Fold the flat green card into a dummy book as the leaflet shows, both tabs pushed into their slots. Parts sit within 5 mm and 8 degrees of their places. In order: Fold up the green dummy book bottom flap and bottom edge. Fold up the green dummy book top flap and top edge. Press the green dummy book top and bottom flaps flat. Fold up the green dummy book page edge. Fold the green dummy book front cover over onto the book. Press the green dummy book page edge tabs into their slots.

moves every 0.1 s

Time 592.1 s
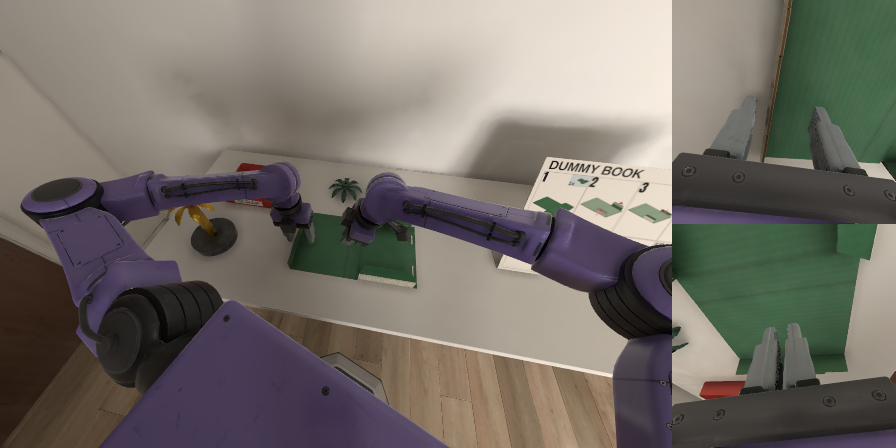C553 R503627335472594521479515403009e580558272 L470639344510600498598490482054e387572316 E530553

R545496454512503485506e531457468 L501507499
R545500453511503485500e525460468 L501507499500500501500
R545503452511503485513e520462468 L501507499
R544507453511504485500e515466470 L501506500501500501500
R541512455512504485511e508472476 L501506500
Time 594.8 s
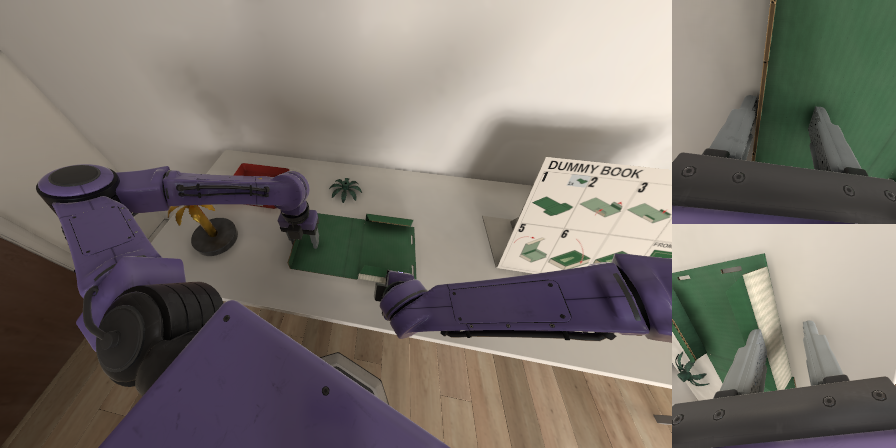C552 R529639307510586550484551416039e585538261 L472645344507600499598493482054e391569321 E530553

L506499500
L504496500
L503492500
L503486499
L504481499499500498500
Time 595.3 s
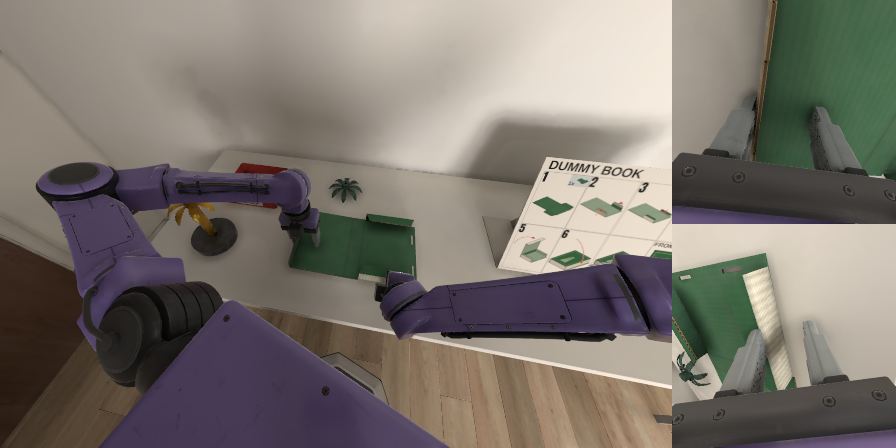C552 R529639307510586551484552416039e585538260 L473642344506600499598494482055e392569321 E530553

L506475499499500497500
L508470499499500495500
L512462498499500493500
L517456497498500492500
L522452495498500491500
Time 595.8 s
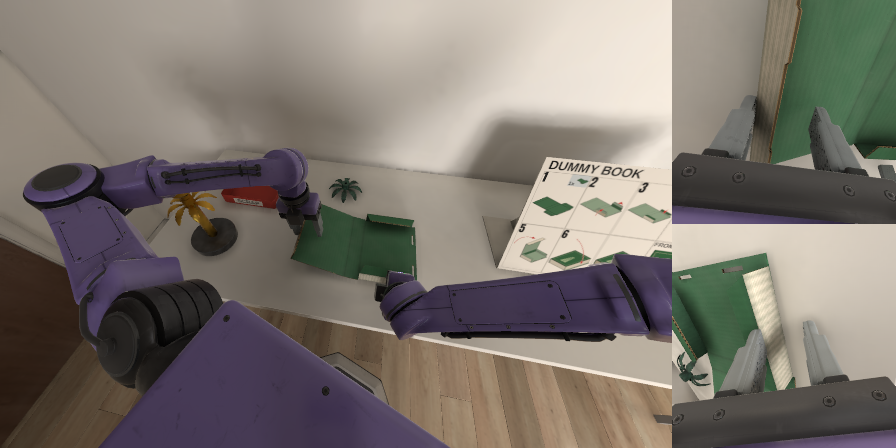C552 R529639307510586551483552416039e586538260 L477627343514599498597486482055e390568319 E530553

L526453495498500491500
L527459494498500492500
L527465495498500493500
L524472496499500494500
L518481497499500495500
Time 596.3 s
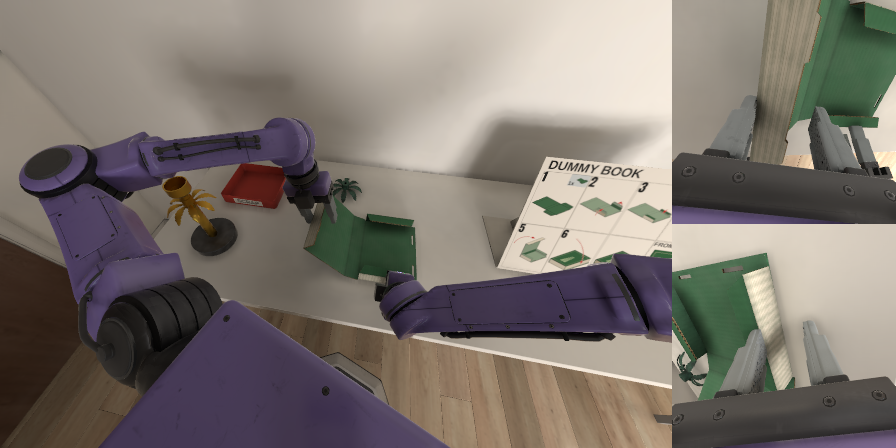C552 R529639307510586551484552416039e585538260 L487611341523597496595477482054e393561322 E530553

L502498500500500499500
L485516503500500502500
L471531506500500501500
L465539507499500498500
L465543506499500497500
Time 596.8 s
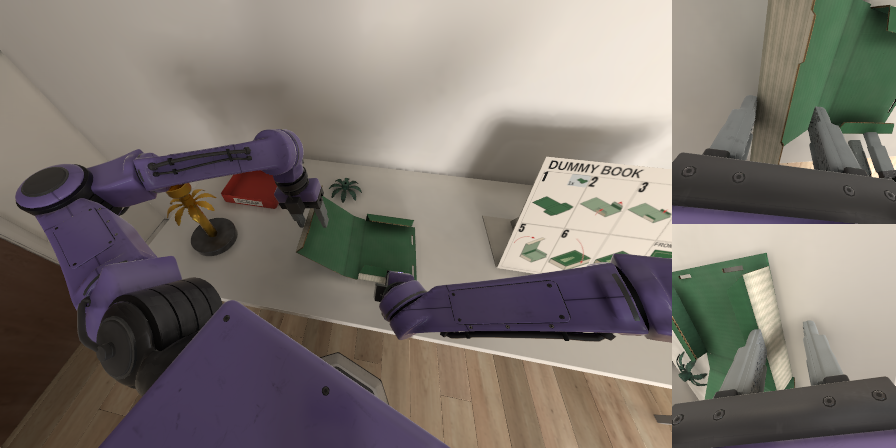C552 R529639307510586551484552416039e585538260 L479620343524597496595475482054e388567318 E530553

L469544505
L480532504
L490517502
hold
hold
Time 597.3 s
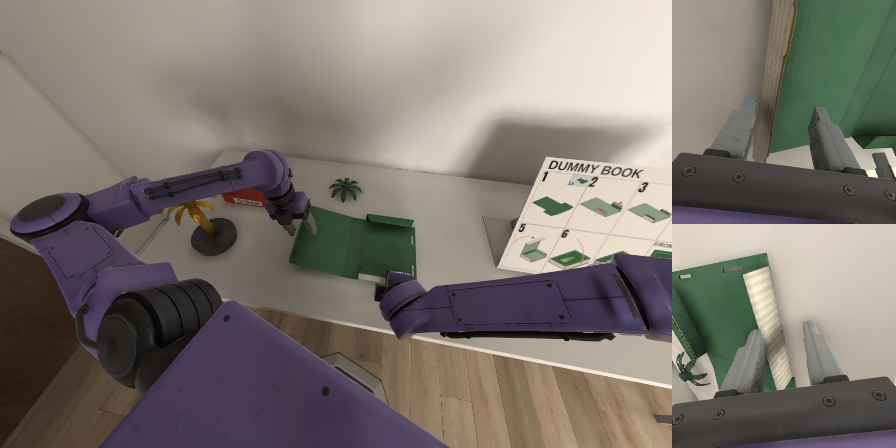C552 R529639307510586551484552416039e585538261 L472630344525597495595474482054e383576311 E530553

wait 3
L500501501
L500501502
hold
hold
L500500501
hold
hold
L502517500500500499500
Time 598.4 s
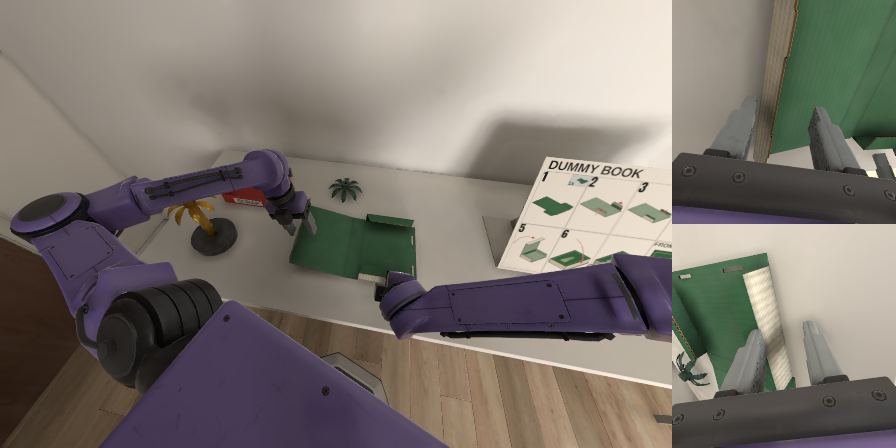C552 R529639307510586551484552416039e585538261 L472630344525597495595475482054e383576311 E530553

L504531500
L506531500
L506518500
L506506499
L506499499
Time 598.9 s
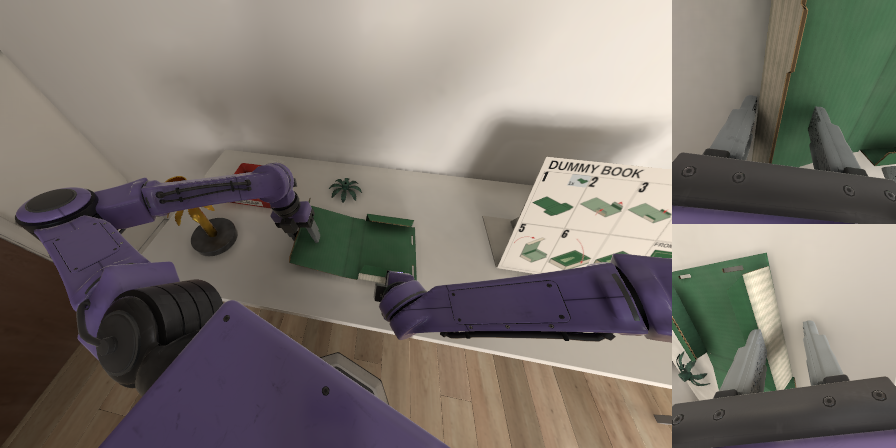C552 R529639307510586551484552416039e585538260 L474638344526597495595474482054e384575313 E530553

L506492499
L506484500
L512471499
L517460497
L523454496
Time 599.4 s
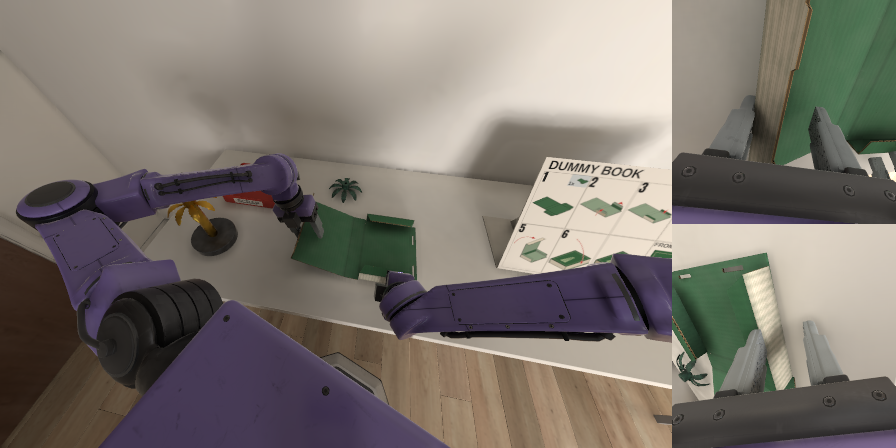C552 R529639307510586551484552416039e585538260 L478630344526597495595474482054e386572315 E530553

L528453495
L533455494
L537458494e526468522
L542462493
L545467492
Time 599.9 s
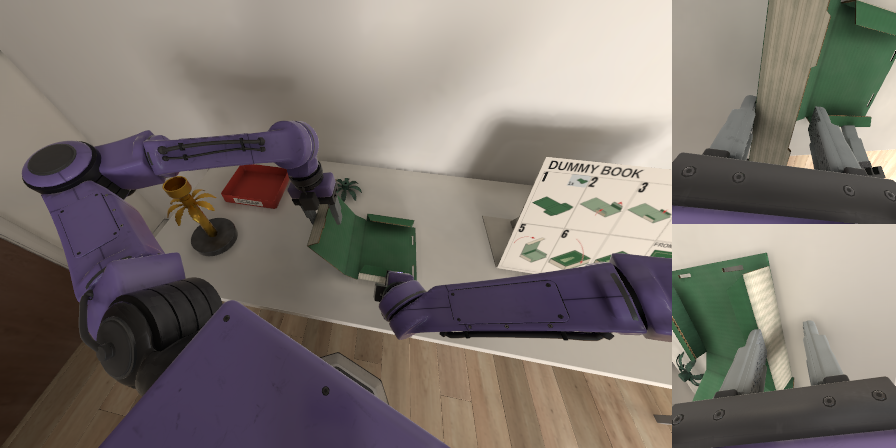C552 R529639307510586551484552416039e585538261 L491612341525597496595474482054e396559324 E530553

L548472491
L549476491500500498500
L549482491499500496500
L549486492499500494500
L549492492499500494500
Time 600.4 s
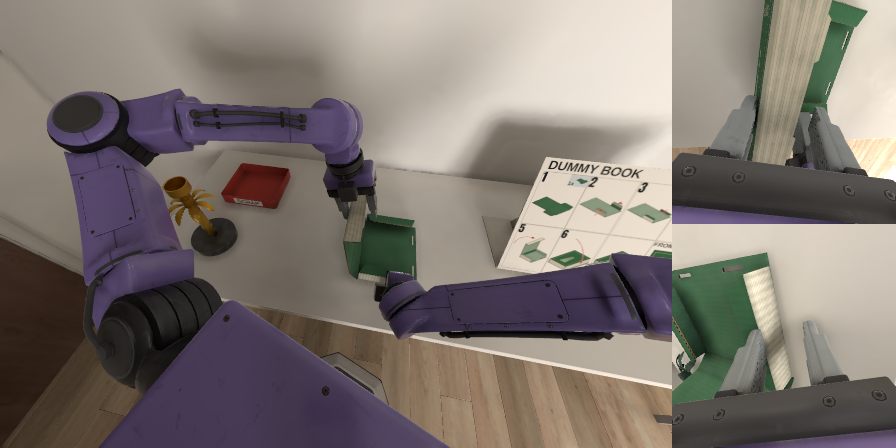C552 R529639307510586551484552416039e585538261 L509602337527596495594472482054e413546331 E530553

L550496492499500493500
L549501492499500493500
L547505493499500492500e532500510
L542510493499500492500e528505510
L538515494499500492500
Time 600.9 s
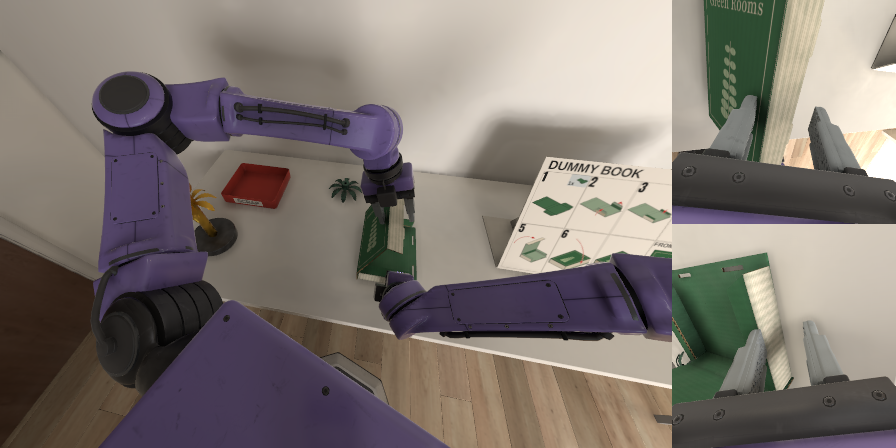C552 R529639307510586551484552416039e585538261 L531602333537593493591463482054e428543335 E530553

L534519495499500492500
R500504500 L530522496499500492500
R500500500 L525522497498500492500
R500495499 L519521498499500493500
R500492496 L515519498499500494500
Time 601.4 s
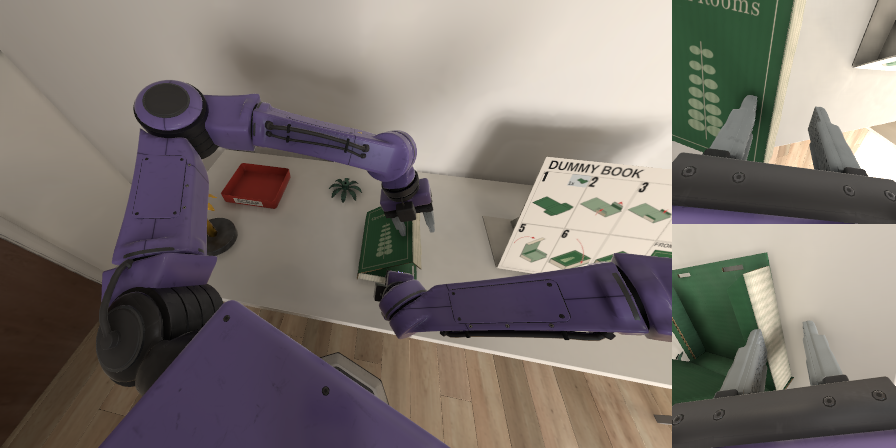C552 R529639307510586550484551415038e585538260 L544610331546588491587453483054e436546338 E530553

R501490492499500501500 L512518498499500495500
R512494486495499505500 L511516497499500496500
R525499482490498509500e542506468 L510516498500500497500
R536502482486498512500e553513457 L509517499500500497500
R539504482484497513500e553516452 L509518499500500497500
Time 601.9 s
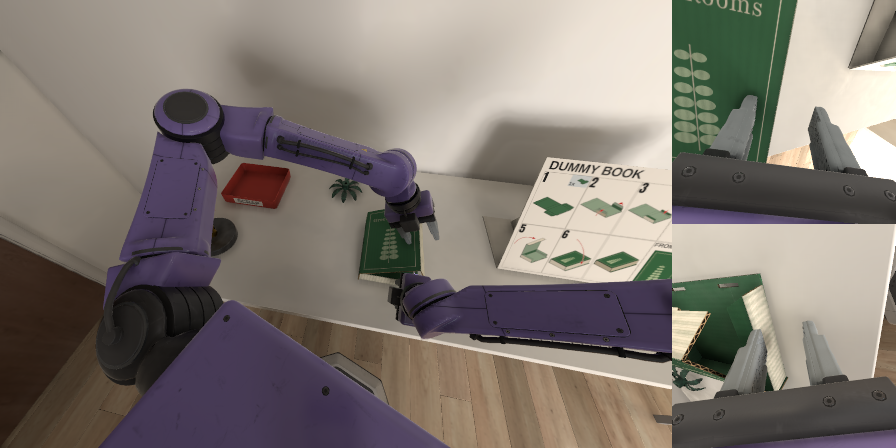C553 R535637302502591542482541411038e596538250 L549617330551586490584448483054e439550339 E530553

R539505485484497514500e546519451 L506517499
R538506489485497514500e539523455 L504516499
R535510499485498514500e530526468 L503515499
R531513509485498513500e520529485 L503514499
R520515519484497513500 L503512500
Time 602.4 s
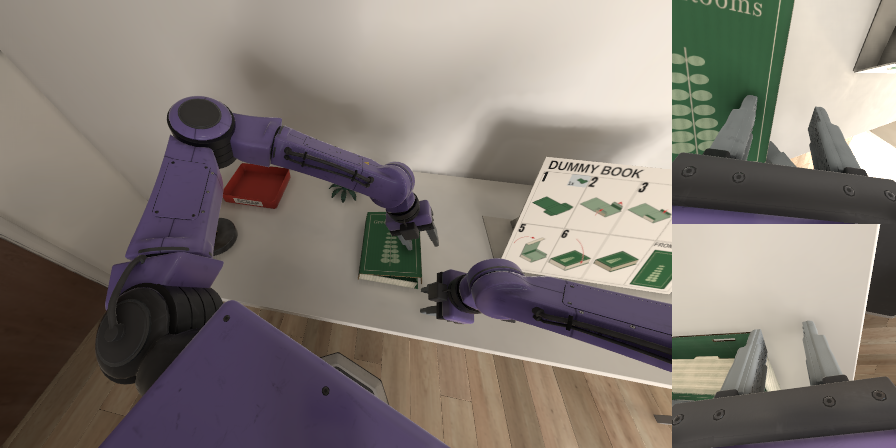C552 R550640299481596520479516404038e612548234 L550624329553585490583447484054e441553340 E530553

R509514523485497512540 L502511500
R501509518489498509540 L501509500
R499504510495499505540 L501507500
R499501503499500502517 L500504500
L500502500
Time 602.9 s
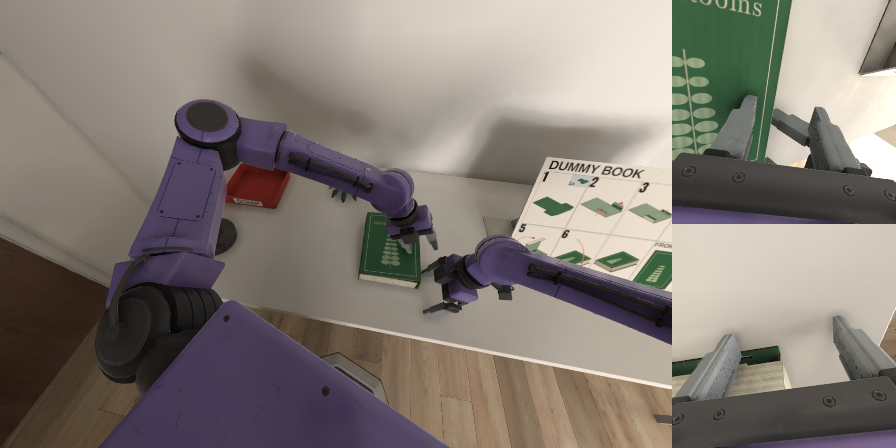C553 R553643305470595506481500402094e612555239 L551627329553585490583447484054e443554340 E530553

hold
L500501500
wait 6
L500500499
hold
hold
hold
R497500501 L500503500
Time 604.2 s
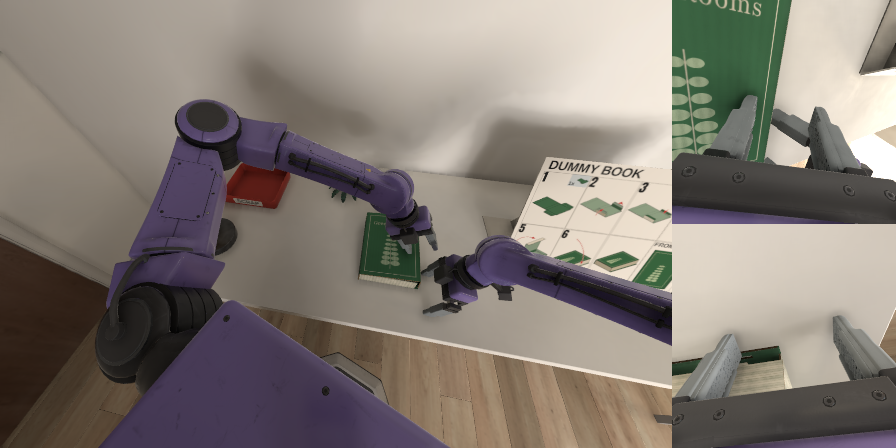C552 R553644305470595506480500402094e612555239 L551627329553585490583447484054e443554341 E530553

R495500501499499499500 L500505500
R494500501 L500506500
R494500501 L500506500
R495500501500500500500 L500505500e501505501
L500505500e501505501
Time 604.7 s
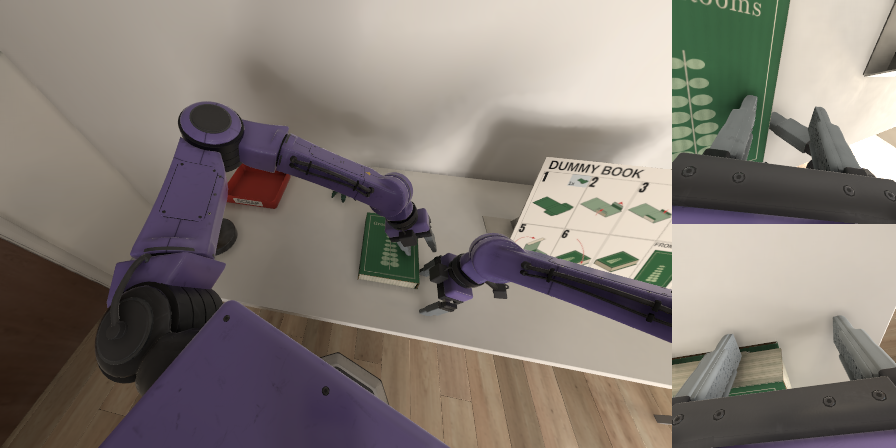C552 R551643305470595505481500402094e611554241 L551630329552585490583447483054e443555341 E530553

R497500501 Le500505501
R496500501 L500503500
R496500501
R495500501 L500503500
R494500501
